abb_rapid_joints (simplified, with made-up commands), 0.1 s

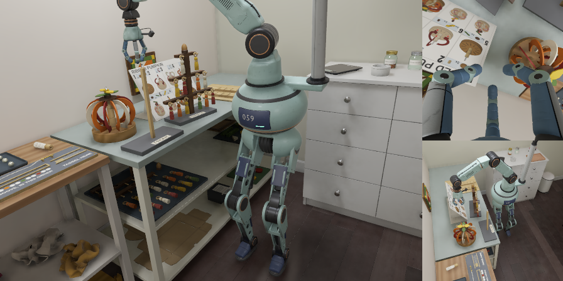R joints 76 34 77 6 66 -71, 137 -571 1070, -2 -4 -100, 99 -12 -1, 39, tips 0 -28 147, 24 14 146, -23 14 146. Torso joints 288. Base. Camera 1178 566 1283, -75 -53 -40, -55 83 -7
MoveAbsJ [76.1,33.8,76.6,5.8,65.8,-71.3], v10, fine, tool0;
g_MoveTo 39.2;
Set_thumb [0.0,-28.3,146.7];
Set_index [23.7,13.7,146.3];
Set_middle [-23.4,13.6,146.5];
Set_torso [288.4];
Set_base [0.0,0.0,0.0];

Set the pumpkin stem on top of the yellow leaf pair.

MoveAbsJ [81.3,31.7,81.8,5.8,63.1,-78.8], v400, fine, tool0;
g_MoveTo 41.7;
Set_thumb [0.0,-29.1,147.0];
Set_index [24.9,14.5,146.7];
Set_middle [-24.8,14.3,146.9];
